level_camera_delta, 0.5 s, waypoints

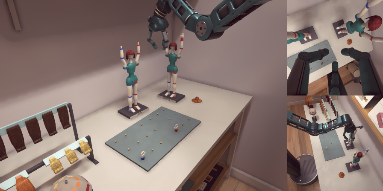R 86 221 1050, 15 96 23, 99 -13 -7, 38, tips 0 -28 153, 24 14 153, -23 13 152. Base. Camera 596, -1 44 90, 100 2 0

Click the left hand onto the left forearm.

R501535480514441478501t500500500i500500500m500500499 B500500500
